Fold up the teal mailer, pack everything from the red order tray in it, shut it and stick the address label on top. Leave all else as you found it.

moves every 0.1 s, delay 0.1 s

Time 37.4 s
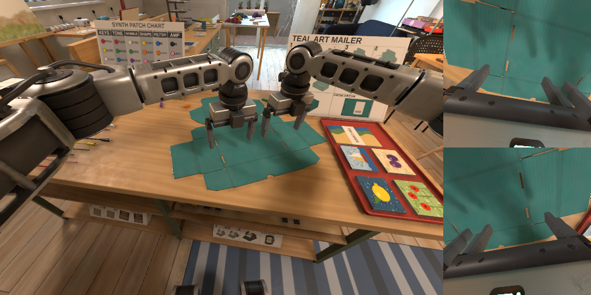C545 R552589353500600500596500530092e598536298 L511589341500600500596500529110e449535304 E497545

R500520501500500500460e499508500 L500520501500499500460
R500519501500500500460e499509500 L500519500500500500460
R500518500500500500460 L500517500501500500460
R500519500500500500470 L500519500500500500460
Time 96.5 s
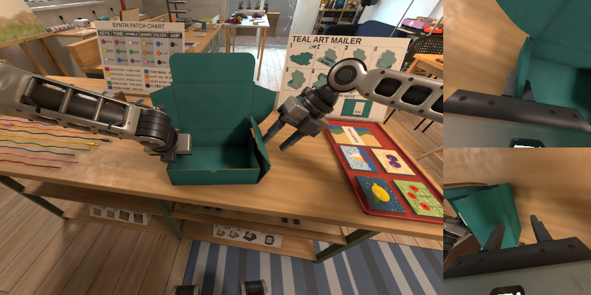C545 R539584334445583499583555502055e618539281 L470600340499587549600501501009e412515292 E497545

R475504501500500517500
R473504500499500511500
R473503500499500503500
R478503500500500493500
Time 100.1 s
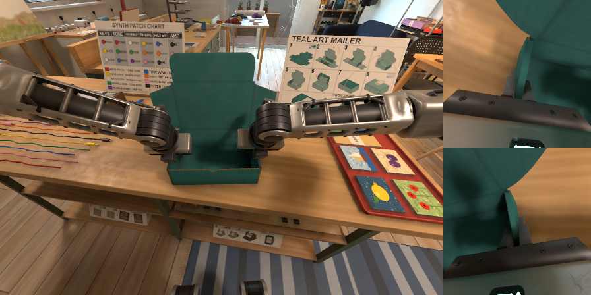C545 R528597341500586551600499501009e597536300 L470600340499587549600500502009e412516293 E497545

R499524500
R499523500
R499523500
hold
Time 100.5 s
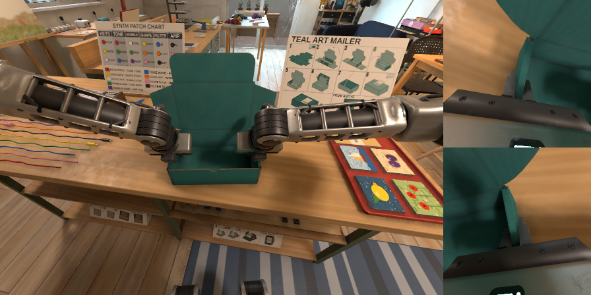C545 R528600341499587550600500502010e597537300 L470600340499587549600500502009e412516293 E497545

R499519501501499500507
hold
hold
hold
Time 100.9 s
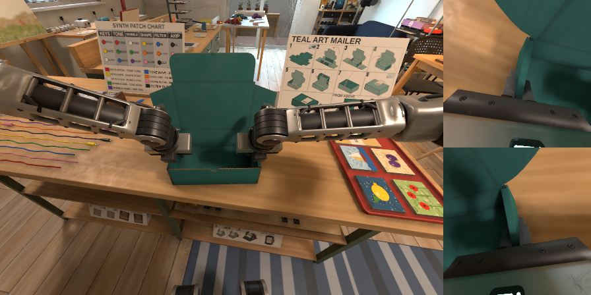C545 R528600341500587549600500501009e597537300 L470600340499587549600500502009e412516293 E497545

R499518501501499500521 L500505499502499500500
L499501499
R500512499
R501505495502501499500e500500500
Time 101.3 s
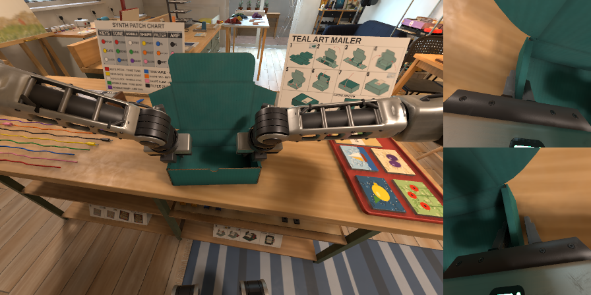C545 R527600340498588548600501503030e598537299 L470599339499587549600500503009e412515292 E497545

R501487486500501499500e503491499 L500501501
R502468478497500499500e505480497 Le499502500
R506455479493500499500
R513455480489500499500
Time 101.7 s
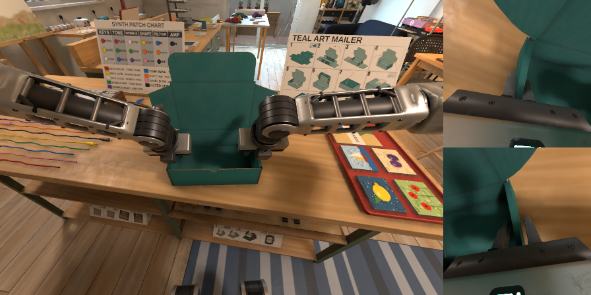C545 R529588333499591542600500503030e600530297 L470599339499587549600500502009e412515292 E497545

R524463485485500499500 L500501501501499500500
R533469491483500500500
R537472493481500500500
R536474494482500499500
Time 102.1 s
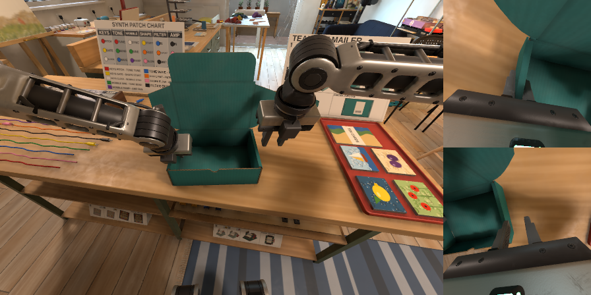C545 R541574328499598519600500503030e608524290 L470599339499587549600500503009e412516292 E497545

R522484496488500499500
R508494498
hold
hold
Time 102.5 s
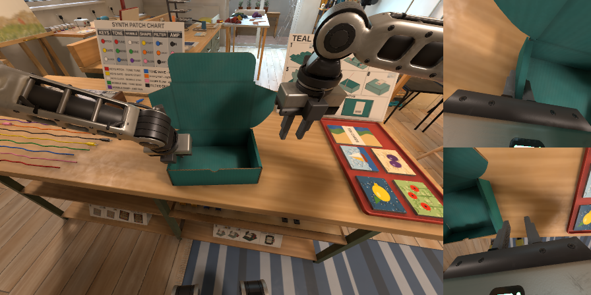C545 R547569326500600509600500503030e610523288 L470599339499587549600500503009e412516292 E497545

hold
R501501500 L501501501
R502501500500501500500 L502501501 B500500503
R503501499 L503501502501501500500 B500500506
R503501499500501500500 L503501502 B500500510
R504500498500501500500 L505501502 B500500512
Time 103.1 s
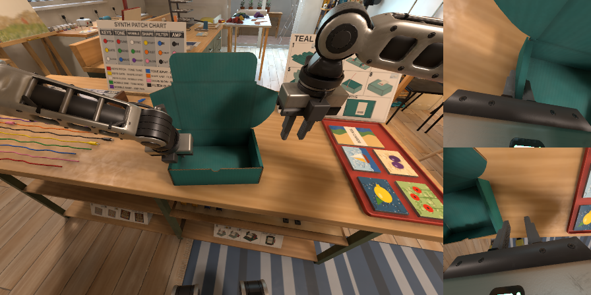C545 R548570326500600509600500502030e611523288 L471599339499587549600500502009e412516292 E497545

R506500498500502500500 L507501502501502500500 B500500515
R509500497500503500500 L509501502501503500500 B500500517
R510500496500503500500 L511501503501503501500e510498505 B500500520
R511500494500503500500 L513501504501504501500e513498506 B500500521
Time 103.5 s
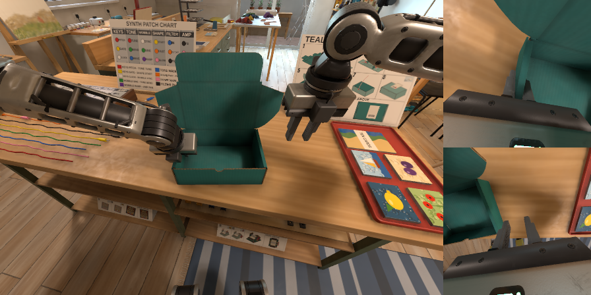C545 R551570325500600509600500498030e614523285 L475599340500587549600500499009e416516294 E497545

R513501494500503500500 L515501504501504500500 B500500522
R515501493500504500500 L516501504501504500500 B500500522
R515500493500504500500 L518501504501504500500 B500500522
R515500492500504500500 L518501504501505500500 B500500522
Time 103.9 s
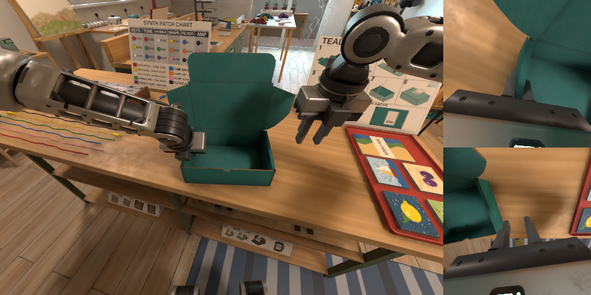C545 R557570322501600509600500492030e618524280 L482599342503587549600500493009e421516296 E497545

R515500492500504500500 L518501503501505500500 B500500522
R515500492500504500500 L518501503501505500500 B500500520
R514500492500504500500 L518501503501504500500 B500500518
R513500492500504500500 L517501503502504500500e513499504 B500500516
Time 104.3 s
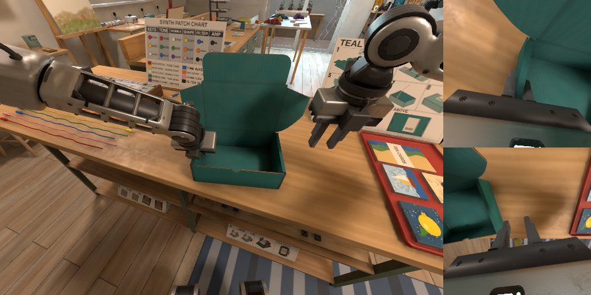C545 R564570318501600509599500486030e623526274 L490600343506587549599500487009e426517299 E497545

R512501492500504500500 L516501502502504500500 B500500514
R511501493499504500500 L515501502501503500500 B500500510
R509500495499503500500 L513501502501502500500 B500500507
R508500496500502500500 L510501501501502499500 B500500504
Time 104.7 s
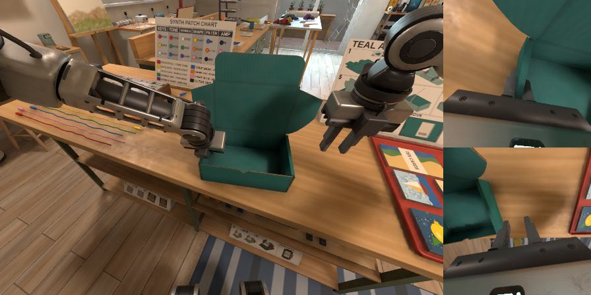C545 R568570315501600508598500481030e625526269 L496599343508587548598500482009e430517300 E497545

R506500496 L508501501
R504500497500501499500 L506501501501501500500
R503500498 L505501501502501500500
R502500499500501500500
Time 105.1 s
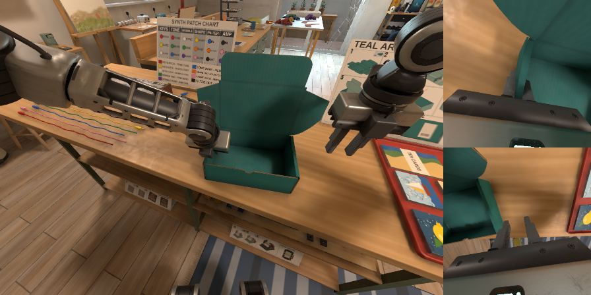C545 R570570314502600509598499479030e626527267 L499599343510587548598500479009e432517300 E497545

hold
L501501501
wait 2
L500500500500500500500 E495500
E474501
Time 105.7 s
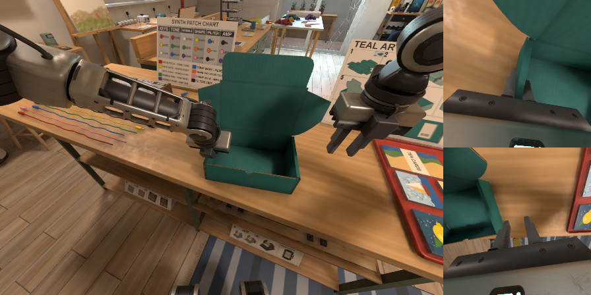C545 R570570314502600509598500479030e626527267 L499599343510587548598500479009e432517300 E497545

E441502
E408503
E388503
E385503
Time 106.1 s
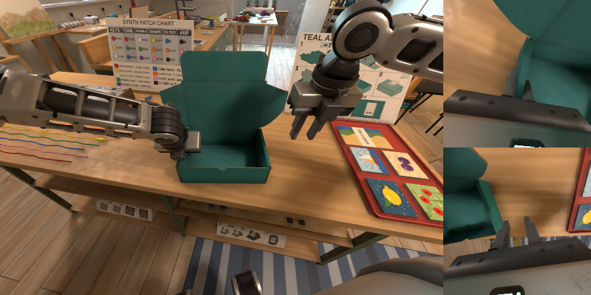C545 R540569331499600509599500511030e608527304 L463599336494587548599500511009e413517274 E478546

E402502
E435501
hold
hold
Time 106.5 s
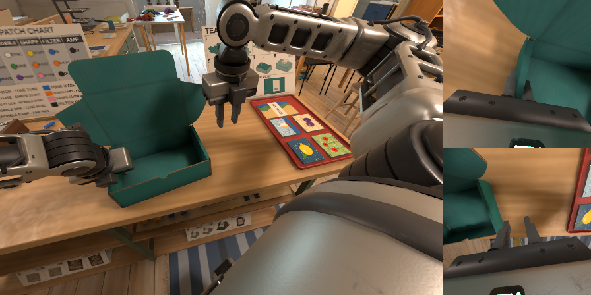C546 R504569337496600508590500544030e578527334 L430599316478587544590500544009e404517241 E459546

hold
hold
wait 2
R515503509500492500540
R530506518500484499540
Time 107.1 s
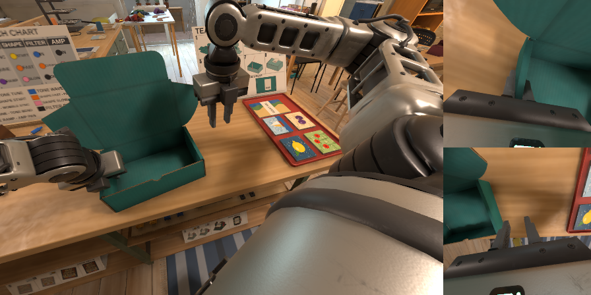C546 R503569337496600508589500546030e579527334 L429599315478587543589500545009e404517240 E458546

R536507522499481499540
R535507523499481498539
R533508524500481498500
R532508525500481499500
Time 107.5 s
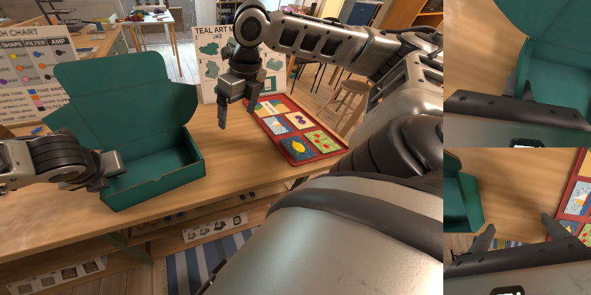C546 R517572346496600506575499566110e589530328 L428599315478587544589500545009e403517240 E458546

R530509527500481499500
R527509529500481498500
R524510531500481498500
R522511533500481499500 L502500501
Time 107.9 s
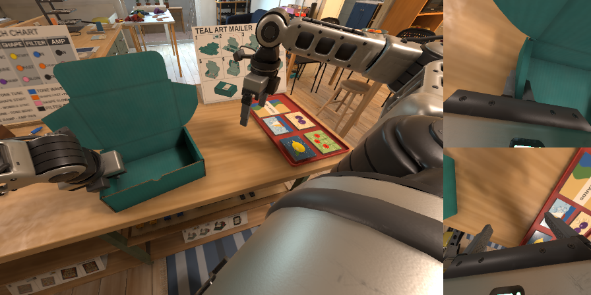C546 R531576359496600504550498586110e596532322 L428599315478587544589500545009e403517240 E458546

R521512535500481499500 L514500505500501500500
R519511536500481498500 L527500509500502500500
R518511536500481498500 L534499511500503500500
R518511536500481499500 L534499512500504500500e519501520
